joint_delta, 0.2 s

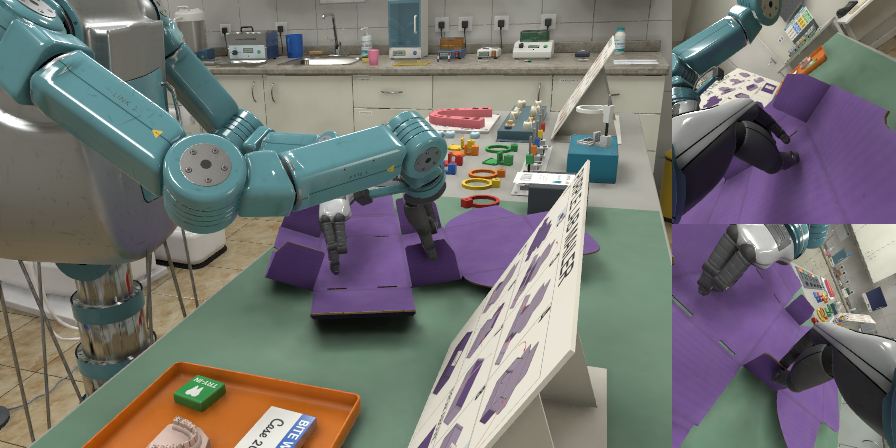R joints 55 21 -46 68 73 -68 -68, 572 -111 906, 23 -1 -97, 3 100 0, 0, tips 15 39 124, 17 50 125, 7 43 70. L joints 34 14 -49 85 72 -54 -53, 419 -61 863, 3 -34 -94, -7 94 -34, 8, tips 16 -31 124, 15 -64 125, 6 -44 74. Torso joints 360. Base. Camera 468 -1057 1300, -4 94 -34, 100 3 -5

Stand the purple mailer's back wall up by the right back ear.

R441555501644441565535500t504528487i506472485m500500497 L495497498489503506485509t497509502i500499500m500500500 B500500500
